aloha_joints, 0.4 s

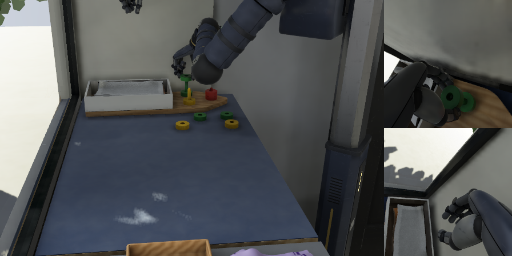R joints 93 -17 -84 49 57 -77 61, 623 195 1293, 0 0 -100, 99 13 0, 20, tips 15 29 124, 21 64 125, 4 65 125, -13 65 121, -28 66 109. L joints 33 17 -58 102 5 -85 59, 512 27 1036, 0 0 -100, -100 1 0, 40, tips 15 -18 125, 24 -73 125, 7 -73 125, -10 -40 65, -21 -40 59. Torso joints 935. Base. Camera -416 1414 1544, 50 -77 -40, -84 -55 1
[0.568, 0.296, -1.010, 1.779, 0.093, -1.480, 1.023, 0.42, 0.015, -0.018, 0.125, 0.024, -0.073, 0.125, 0.007, -0.073, 0.125, -0.010, -0.040, 0.065, -0.021, -0.040, 0.059, 1.632, -0.304, -1.467, 0.853, 0.994, -1.343, 1.069, 0.21, 0.015, 0.029, 0.124, 0.021, 0.064, 0.125, 0.004, 0.065, 0.125, -0.013, 0.065, 0.121, -0.028, 0.066, 0.109, 0.935, 0.000, 0.000, 0.000]

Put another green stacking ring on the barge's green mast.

[0.550, 0.295, -1.017, 1.746, 0.075, -1.438, 1.029, 0.38, 0.015, -0.021, 0.124, 0.023, -0.072, 0.125, 0.007, -0.071, 0.125, -0.010, -0.040, 0.064, -0.021, -0.040, 0.059, 1.632, -0.304, -1.467, 0.853, 0.994, -1.343, 1.069, 0.21, 0.015, 0.029, 0.124, 0.021, 0.064, 0.125, 0.004, 0.065, 0.125, -0.013, 0.065, 0.121, -0.027, 0.066, 0.109, 0.935, 0.000, 0.000, 0.000]
